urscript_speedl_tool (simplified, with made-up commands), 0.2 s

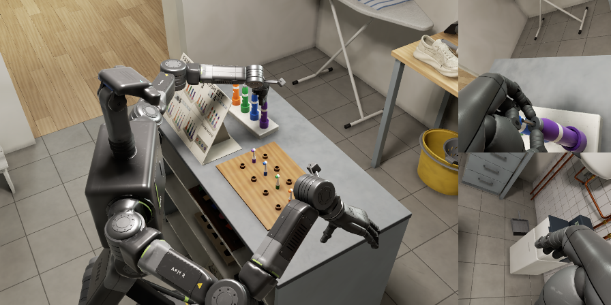R 271 1009 763, 0 100 0, 100 0 4, 96, tips 15 -12 123, 21 106 124, 4 106 125, -13 107 122, -28 104 102. L 110 1242 1645, 0 100 0, -27 0 -96, 5, tips 17 -32 106, 18 -60 108, 6 -45 64, -10 -42 58, -22 -41 52. Base. Camera 1398, -2 68 73, 100 3 0

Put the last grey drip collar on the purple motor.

right: speedl(in_tool([0.000, 0.000, 0.000, 0.00, 0.00, 0.00]), a=5)
right: rq_move(0)
right: set_thumb([0.000, 0.000, 0.000])
right: set_index([0.000, 0.000, 0.000])
right: set_middle([0.000, 0.000, 0.000])
right: set_ring([0.000, 0.000, 0.000])
right: set_little([0.000, 0.000, 0.000])
left: speedl(in_tool([0.000, 0.000, 0.000, 0.00, 0.00, 0.00]), a=5)
left: rq_move(240)
left: set_thumb([-0.003, 0.017, 0.008])
left: set_index([-0.002, -0.028, 0.011])
left: set_middle([0.000, 0.000, 0.000])
left: set_ring([0.000, 0.000, 0.000])
left: set_little([0.000, 0.000, 0.000])
set_base([0.000, 0.000, 0.00])
